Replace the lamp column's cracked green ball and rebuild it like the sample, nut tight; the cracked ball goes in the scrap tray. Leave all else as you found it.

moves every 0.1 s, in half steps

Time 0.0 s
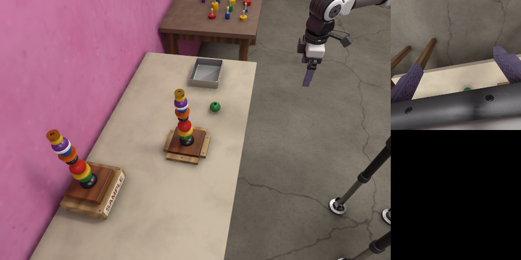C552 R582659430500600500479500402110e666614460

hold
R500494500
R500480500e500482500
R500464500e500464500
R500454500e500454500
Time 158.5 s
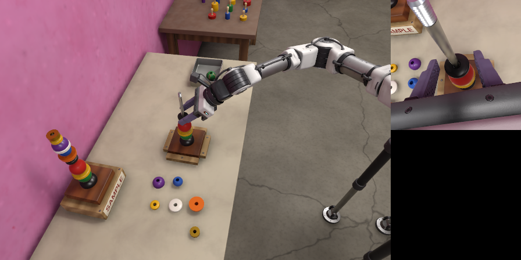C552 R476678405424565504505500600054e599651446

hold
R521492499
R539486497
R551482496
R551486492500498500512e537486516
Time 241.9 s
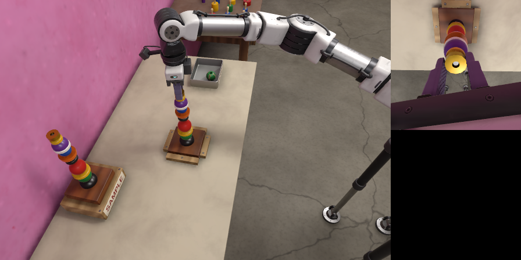C552 R478652405501600500509500600030e564615420

R500500500500614500500e500494500
R500500500500614500500
R500500500501614498500
R500500500501616498500e499494497
R500500500501616498500
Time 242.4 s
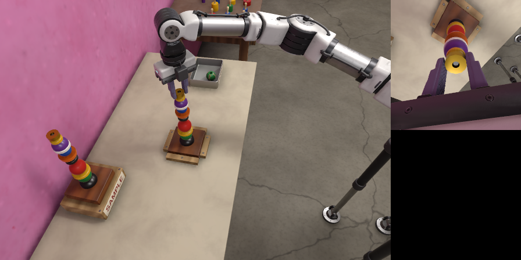C552 R478652405501600500590499545030e564614421

R500500500501616498500
R500500500501614498500e499496497
R500500500501614498500
R500500500501616498500
R500500500500616500500e498494499
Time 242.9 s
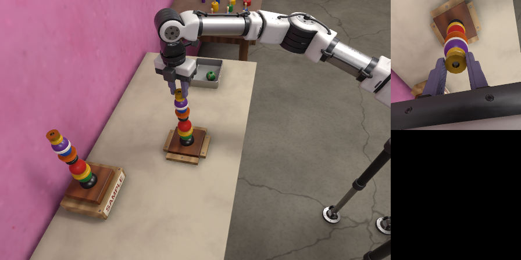C552 R478652405501600501584500446030e564614421

R500500500500616500500
R500500500498614499500
R500500500498614499500e500498500
R500500500500616500500
R500500500500616500500e503490499
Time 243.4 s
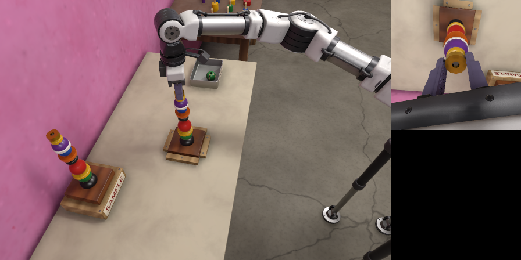C552 R478652405501600501498501400030e564613421

R500500500500616500500
R500500500500614500500
R500500500500614500500e500496500
R500500500500616500500
R500500500500616500500e501492498
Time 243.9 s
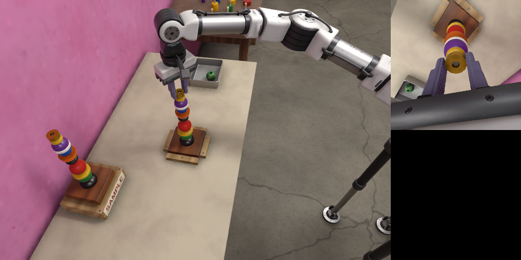C552 R478652405501600501413501450030e565611420

R500500500500614500500
R500500500500614500500e501492498
R500500500500616500500
R500500500500616500500e500494500
R498500499500616500500
